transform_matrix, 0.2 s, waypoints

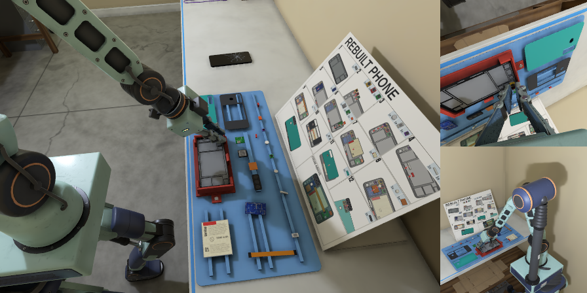R 399 210 46, 51 21 -84, 0 97 24, 11. Camera 369 -263 578, 4 63 -78, 99 -11 -3
matrix: -0.862 0.004 0.506 0.399 0.127 0.970 0.209 0.210 -0.490 0.245 -0.837 0.046; gripper: 0.011

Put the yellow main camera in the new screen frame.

matrix: -0.865 0.005 0.501 0.399 0.126 0.970 0.209 0.210 -0.485 0.244 -0.840 0.046; gripper: 0.015
